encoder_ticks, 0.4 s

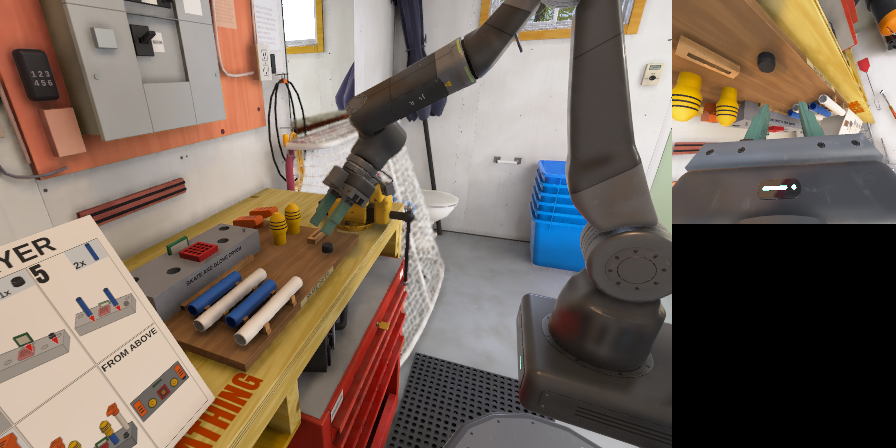R joints 3 29 89 48 49 95, 548 50 93, 41 54 -74, -80 60 -1, 41. Torso joints 352. Base. Camera 244 637 376, 39 -83 -39, -91 -41 -3
2087,2381,3059,2596,2601,3129,41,352,0,0,2048

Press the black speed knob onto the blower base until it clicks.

2093,2377,3084,2585,2558,3166,41,352,0,0,2048
